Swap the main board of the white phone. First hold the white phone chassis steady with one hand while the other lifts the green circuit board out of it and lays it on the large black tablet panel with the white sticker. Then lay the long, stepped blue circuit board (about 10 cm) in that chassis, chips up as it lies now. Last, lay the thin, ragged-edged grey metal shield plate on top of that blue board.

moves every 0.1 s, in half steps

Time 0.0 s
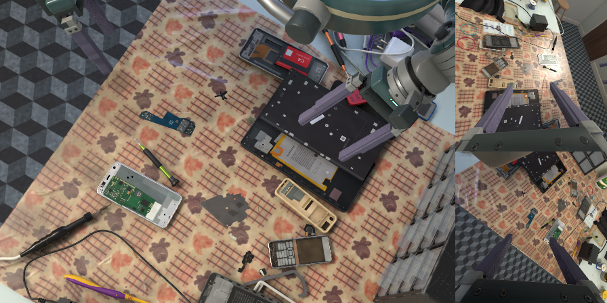C573 R464720359538588472508467406080e410690416 L549713321441577475424457548080e601694382

hold
Le495508497
Le489520492
Le482530488
Le476534485
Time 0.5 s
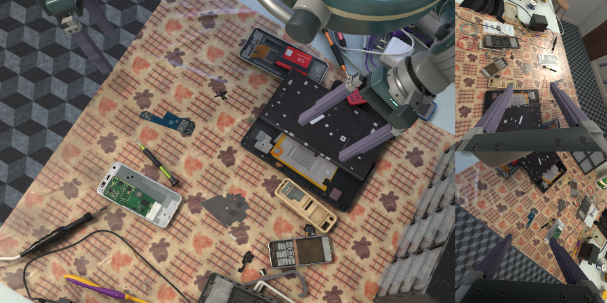C573 R464720359538588472508467406080e410690416 L549713321440577475424456548080e599697380

Le475534484
R499498497501504498460 L495500497500500500483
R496496491505512496460 L487500495499500497500e490512485
R491492484507522492460 L478500490497498496500
R487488477510530490500 L470500488497498496500
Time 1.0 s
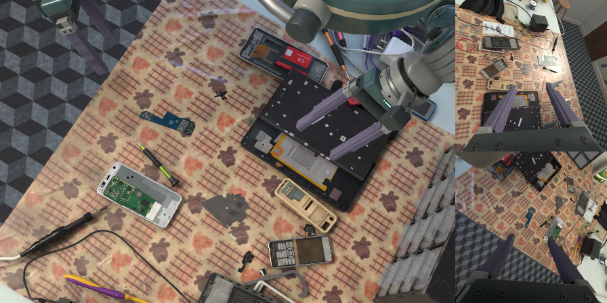C573 R463719357539588471498470405067e410690415 L546713319442577474423458548063e595701377

R487488474511534488460 L465500485497498496500
R488488473512538486460 L458500484497496496500
R488490473512538486460 L453500481496496495500
R487490470513538484460 L449502481496496495500
R487492470513536484465 L447502480494496494500
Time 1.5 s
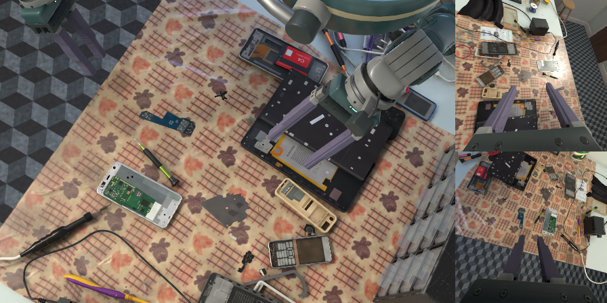C573 R459717350540586469465483408022e411689413 L535714315446579471420463547063e596698370

R487494470511536483500 L447502480494496494500
R488496471511538483500 L446504482494496494500
R488498471511538483500 L446504482496494495500
R489498469511536483500 L445506484496494495500
R489500469511534483500 L445506484496496495500
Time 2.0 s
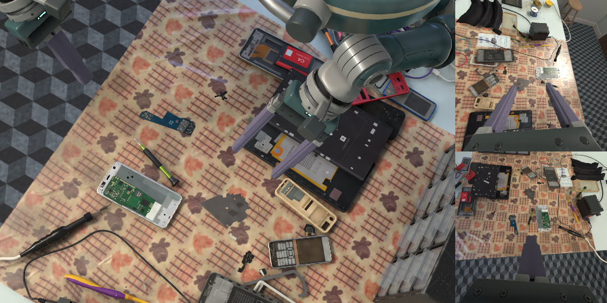C573 R456716343542584465438498422000e412690411 L522715311451580465416469545063e595689360

R490502472511532483500 L451508485496496495500e491434450
R492502477510530485500 L460508485496494495500e483458456
R493504480510526485500 L464508487497494496500e470504463
R494504478509528484500 L458508489496496498500
R494508474510530482500 L451510489496496495500
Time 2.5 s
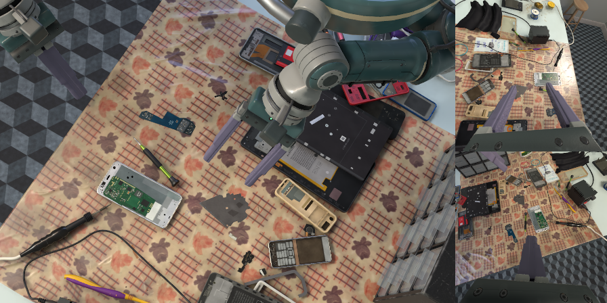C573 R455717337544581461421514440000e414690409 L512717308456581461413473542063e590684349

R493508471511534481500 L447514489494494494500
R493510471511534479500 L445514488494494494500
R493512471512534477500 L447516489494494494500
R495516472512532477500 L448518490494494494500
R496516470513532475500 L448520490494492494500
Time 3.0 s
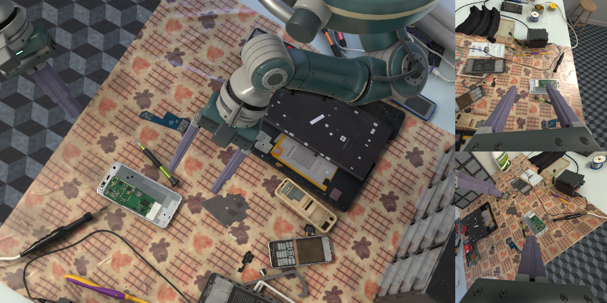C573 R453720330547577457413534466000e416693407 L498721306462581455410480539063e572695342

R497518471513532475500 L447520492492492493500
R499520472513532475500 L449522493492492493500
R501522473513532475500 L450524496492492493500
R502522471512532474500 L452526497495492493500
R502524471512530474500 L451528498495492493500e443504492
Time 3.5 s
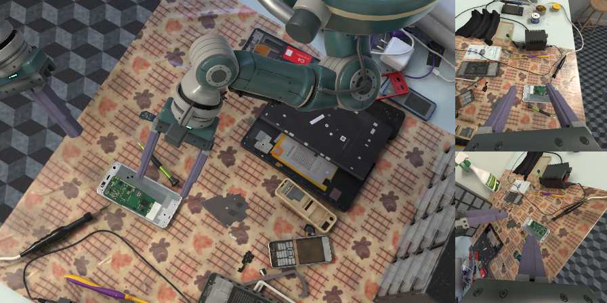C573 R453725323551571452417555494000e419696406 L486727304471580448407487533063e556700340

R502526471513530473500 L454528500492492493500e451494489
R504528472514528471500 L458528502492492493500e456490489
R506530472514528471500 L462526502492494493500e456490492
R508532473514528471500 L465526501494494494500e457490495
R509532471514526471500 L470524502494494494500e462488495
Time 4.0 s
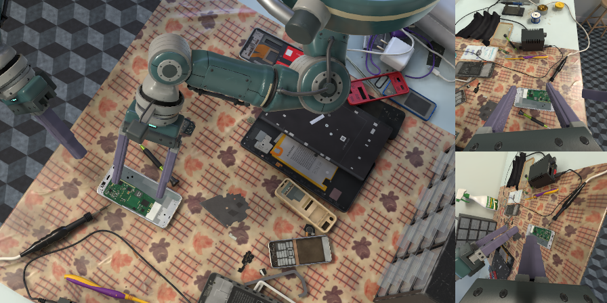C573 R454732317556564447435573519000e424700403 L477734304479578442404495528063e545698338

R510534473514524471500 L473522504496494495500e463488496
R510532473513522473500 L475520504496494495500e467488498
R509528475512520474500 L479518505496496495500e470492500
R509524480511516481500 L484516505496496498500e477494501
R506520485509512484500 L487514502496496498500e481494501
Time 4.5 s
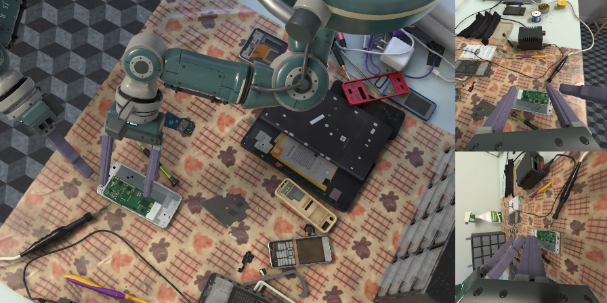C573 R457739311560557444456582536000e430701399 L471738305484577438403499524063e537696337

R503512490506508489500 L490510501
hold
R501500498
hold
hold
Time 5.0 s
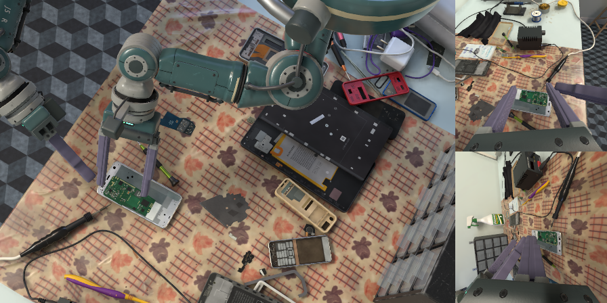C573 R457740310561556443459583539000e432701398 L470739305485576437403500523063e535696338

R500502500
R500510500e501514503 L500510500e499508497
R500526500e501530503 L500526500e499524497
R500544500e501546503 L500542500e500542500
R500554500e502550501 L500552500e499552502
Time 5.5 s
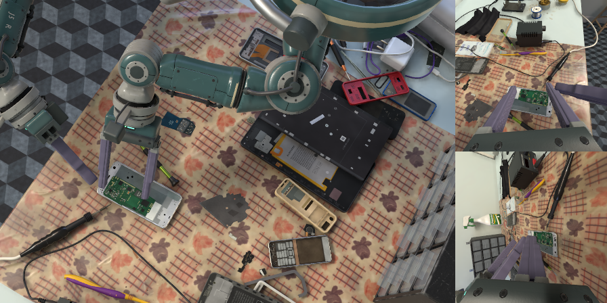C573 R457746310560556443459583539000e432706398 L470745305485576437403500523063e535700337

R500558500e503552499 L500558500e501554503
R500558500e503552499 L500558500e501552503
R500548500e499550502 L500548500e500548500
R500532500e496544503 L500532500e499540497
L500514500
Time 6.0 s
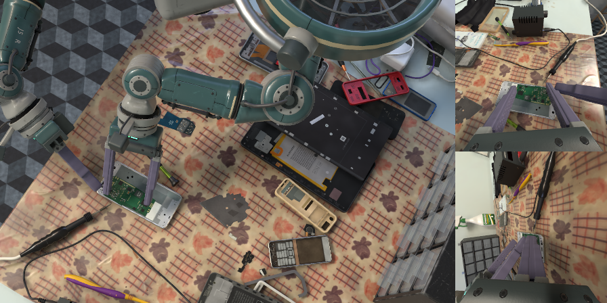C573 R457757310560556443459583539000e432718398 L470756306485576437403500523063e535712338

R498504499
hold
hold
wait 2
R502504501 L500500500
R502508501
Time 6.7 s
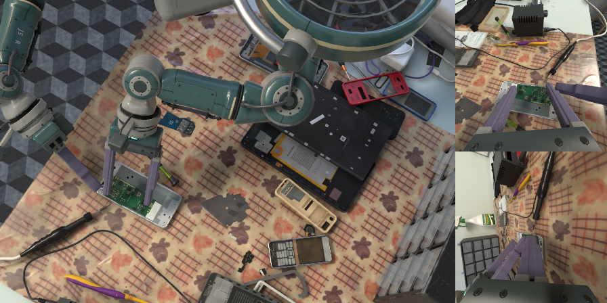C573 R457758310560556443459583539000e432719398 L470756305485576437403500523063e535713337

R504510502
R504512502
R504512502
R502512501
R502512501
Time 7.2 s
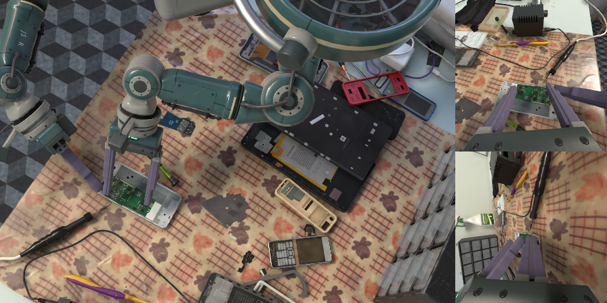C573 R458760310560556443459583539000e433720398 L470756306485576437403500523063e535713337

R500510500
R500510500
R498512499
R500512500
R500500500
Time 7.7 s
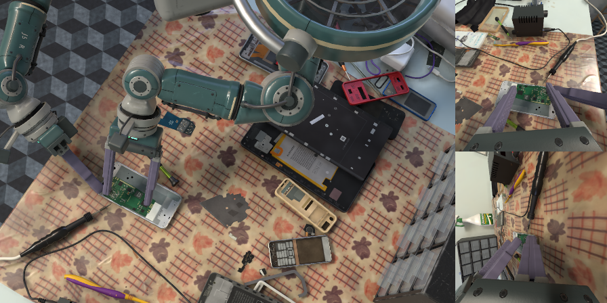C573 R458762310561555443460583538000e434719397 L470756305485576437403500523063e535713337

hold
hold
hold
hold
hold
R500504500 L502512501e502496496
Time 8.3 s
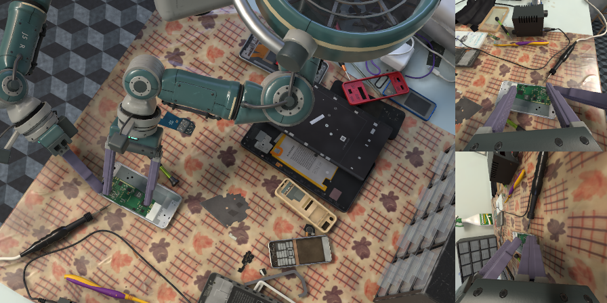C573 R458762310561556443459583539000e434720398 L470756306485576437403500523063e535713337

R500506500 L503524499e505494496
L504530500501502498500e505494496
L504526500e504496497
L502522501e501496498
L502518501500502500500e501496498
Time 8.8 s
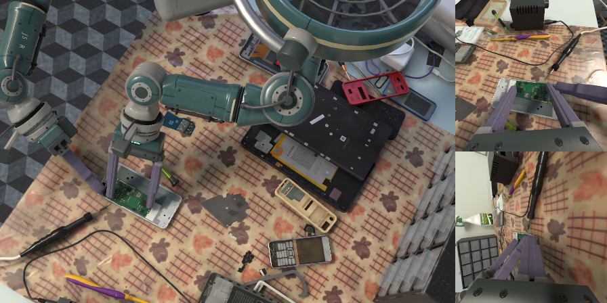C573 R458762310561556443459583538000e434720397 L471762305485576437403500524063e535711337

L501512503500510500500
L503512506500520500500
L504512509503532499500
L505512512503538499500
L505512512504542497500
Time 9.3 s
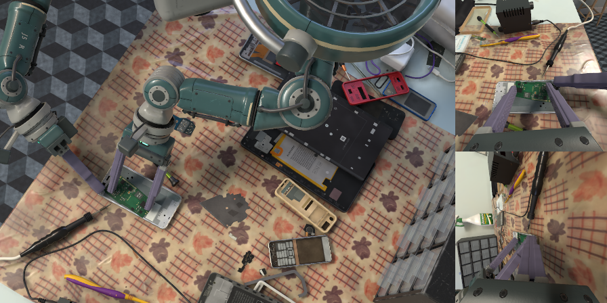C573 R458762310561556443459583538000e434719397 L471762306471576441410500544063e542710335

L505512512502544496500
L504512514502544496500
L502512513503544499500
L501512514503544499500
L500512516502544496500
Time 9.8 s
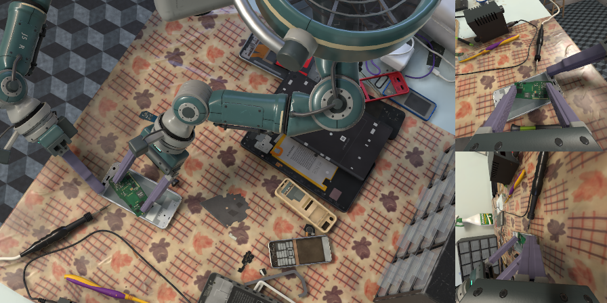C573 R458762310561556443459583538000e434719397 L471762308452576455431500573063e553706333

L497512514502544496500
L496512516502544496500
L496512516501544498500
L496512516501544498500
L496514516501544498500
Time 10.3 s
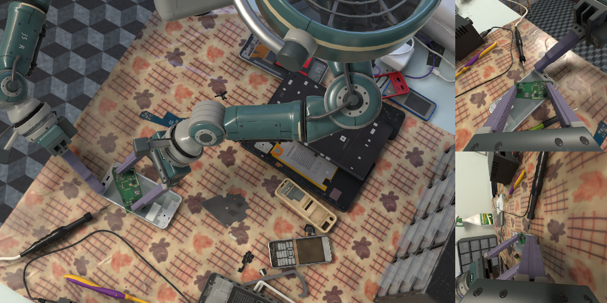C573 R458762310561556443459583538000e434719397 L469762311440576474461500592063e558702332

L496514516502544496500
L496514516502546496500
L496514516502544496500
L497514514499544497500
L496514516499544497500
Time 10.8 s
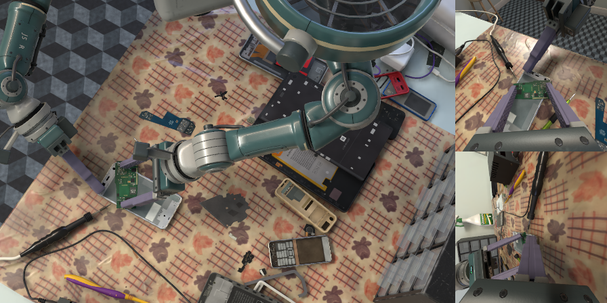C573 R458762310561556443459583538000e434719397 L468762313435576497495500600063e557697331

L496512516499544497500
L496512516502542496500
L496512516501536498500
L497510514501528498500
L500504513499518497500
